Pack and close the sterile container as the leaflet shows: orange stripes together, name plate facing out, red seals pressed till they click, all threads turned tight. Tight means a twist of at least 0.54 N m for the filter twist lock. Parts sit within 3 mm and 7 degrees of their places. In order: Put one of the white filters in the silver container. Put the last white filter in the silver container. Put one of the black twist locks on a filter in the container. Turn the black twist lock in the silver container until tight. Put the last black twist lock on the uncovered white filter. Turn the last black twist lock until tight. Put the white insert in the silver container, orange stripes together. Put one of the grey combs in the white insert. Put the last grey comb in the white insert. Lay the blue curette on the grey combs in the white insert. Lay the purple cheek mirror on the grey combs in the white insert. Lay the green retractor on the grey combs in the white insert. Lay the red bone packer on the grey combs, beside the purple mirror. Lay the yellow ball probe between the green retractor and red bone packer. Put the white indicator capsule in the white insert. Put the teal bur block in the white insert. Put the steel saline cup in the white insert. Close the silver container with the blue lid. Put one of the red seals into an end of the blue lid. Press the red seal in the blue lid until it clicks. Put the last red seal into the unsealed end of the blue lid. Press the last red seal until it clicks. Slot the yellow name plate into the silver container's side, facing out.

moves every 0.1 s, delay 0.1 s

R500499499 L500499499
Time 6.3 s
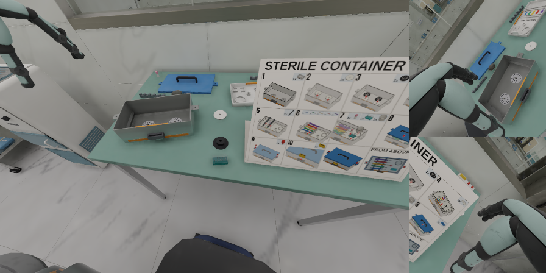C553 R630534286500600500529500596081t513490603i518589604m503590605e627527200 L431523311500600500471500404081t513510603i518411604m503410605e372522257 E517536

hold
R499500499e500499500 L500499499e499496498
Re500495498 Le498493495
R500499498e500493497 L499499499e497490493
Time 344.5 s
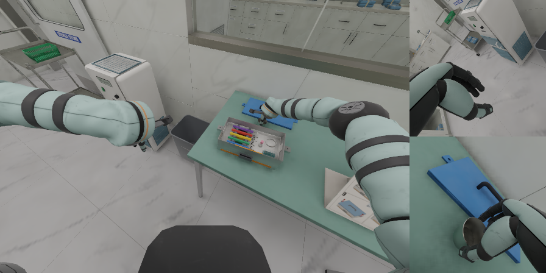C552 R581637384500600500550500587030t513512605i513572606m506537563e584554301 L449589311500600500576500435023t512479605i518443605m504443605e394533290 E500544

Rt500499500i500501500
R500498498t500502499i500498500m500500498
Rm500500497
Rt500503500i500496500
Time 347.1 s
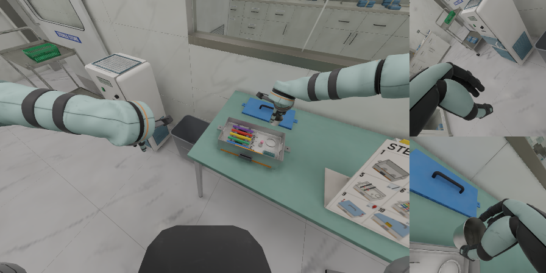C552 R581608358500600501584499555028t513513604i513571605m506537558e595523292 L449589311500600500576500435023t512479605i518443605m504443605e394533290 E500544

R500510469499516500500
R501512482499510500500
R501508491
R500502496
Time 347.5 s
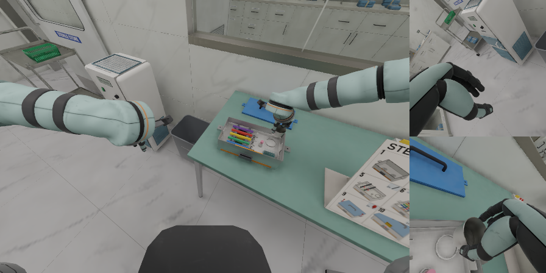C552 R581612347500600501593500536028t513513604i513571605m506537558e595522291 L449589311500600500576500435023t512479605i518443605m504443605e394533290 E500544

hold
hold
R498507499498501499500
R496517500497501498500
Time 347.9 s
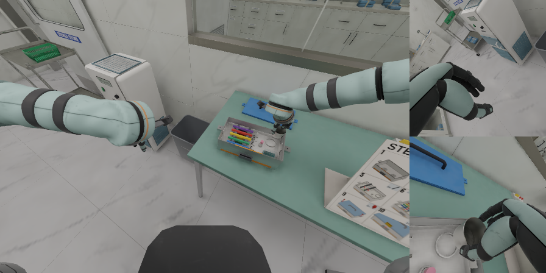C552 R581613346500600500593500536028t513513604i513571605m506537558e595522292 L449589311500600500576500435023t512479605i518443605m504443605e394533290 E500544

R497523500
R499524499
R500519498
R501513498
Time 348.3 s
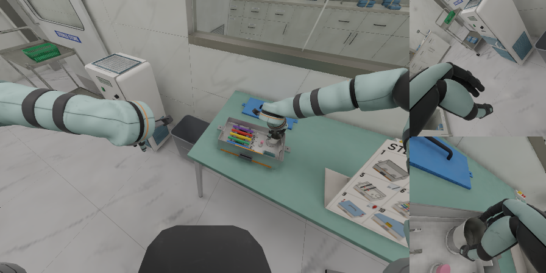C552 R580624346502600497594499535028t513513604i513571605m506537558e592529295 L449589311500600500576500435023t512479605i518443605m504443605e394533290 E500544

R501510499
R500508499t500502500
R499503499t500501500i500499500
Rt500499500i500501500
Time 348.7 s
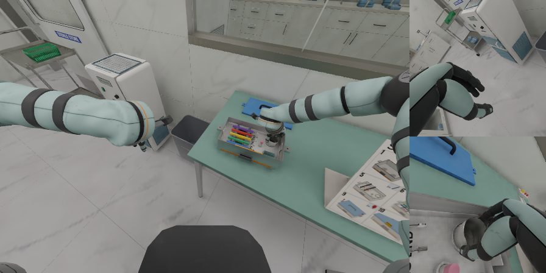C552 R580628347502600497594499535028t513513604i513571605m506537558e591533297 L449589311500600500576500435023t512479605i518443605m504443605e394533290 E500544

Rt500499500i500502500
Rt500498500i500502500
Rt500497500i500503500
Rt500492500i500504500m500500501
Ri500502500m500500502
R500499499m500500503
Ri500499500m500500503
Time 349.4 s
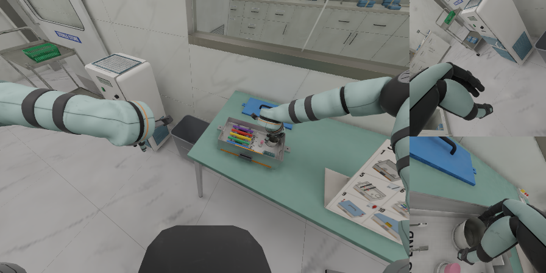C552 R580628346502600498594499535038t512506605i513576605m506537559e591533297 L449589311500600500576500435023t512479605i518443605m504443605e394533290 E500544

hold
hold
hold
R500496499
R500493499
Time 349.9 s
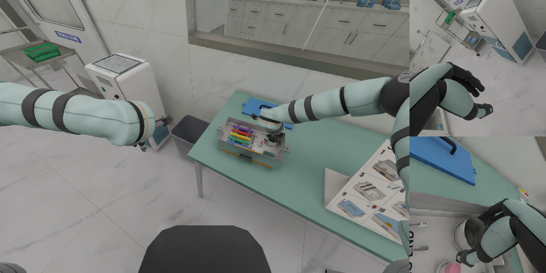C552 R580628346502600498594499535039t513504604i513575605m506537562e591533297 L449589311500600500576500435023t512479605i518443605m504443605e394533290 E500544

R500490499
R500488499
R500491499
hold
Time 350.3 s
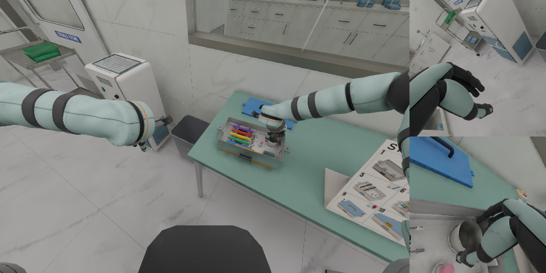C552 R580625347502600498594499535039t513504604i513575605m506537562e592531296 L449589311500600500576500435023t512479605i518443605m504443605e394533290 E500544

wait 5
R500499499
hold
hold
hold
R500493499
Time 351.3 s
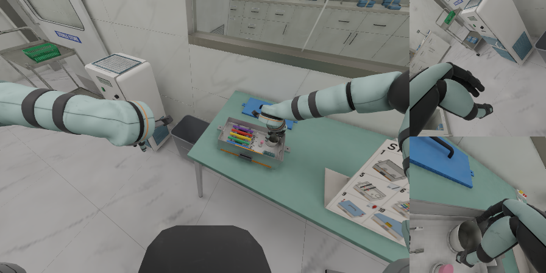C552 R580625347502600498594499535039t513504604i513575605m506537562e592531296 L449589311500600500576500435023t512479605i518443605m504443605e394533290 E500544

R500488499
R500487499
R500488499
hold
